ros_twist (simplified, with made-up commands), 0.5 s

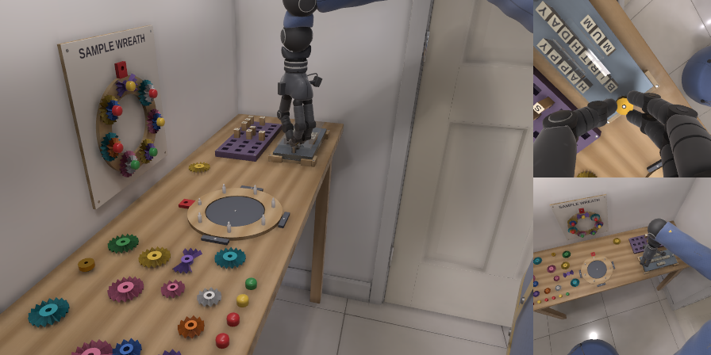R 761 -384 73, 0 0 -100, -90 43 0, 13, tips 0 -19 176, 15 16 178, -15 17 178. Base. Camera 218 540 478, 51 -74 -45, -83 -56 0

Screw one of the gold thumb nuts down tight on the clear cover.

twist: {linear: {x: -0.004, y: -0.003, z: 0.000}, angular: {x: -0.01, y: 0.00, z: -1.73}}
gripper: {position: 0.000}
thumb: {thumb_x: 0.000, thumb_y: 0.000, thumb_z: 0.000}
index: {index_x: 0.000, index_y: 0.000, index_z: 0.000}
middle: {middle_x: 0.000, middle_y: -0.003, middle_z: -0.001}
cmd_vel: {linear: {x: 0.000, y: 0.000}, angular: {z: 0.000}}
